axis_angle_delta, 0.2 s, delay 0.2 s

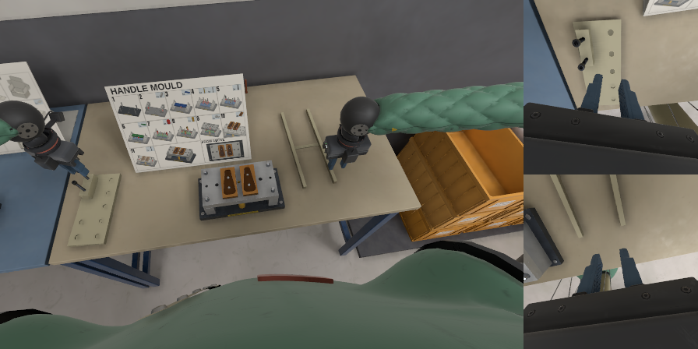R 500 -297 1003, 1 -1 -100, -1 -100 1, 28. L 583 452 1021, 0 -1 -100, -35 -94 1, 26. Base. Head -9 60. Camera 127 -9 1656, 49 -8 -87, -15 -99 0

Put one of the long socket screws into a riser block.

right position: 0.0 0.1 0.0
left position: 0.8 5.6 -3.0; rotation: 0.11 0.03 -0.99 2.4
base: 0.0 0.0 0.0
head: 0.1 0.0
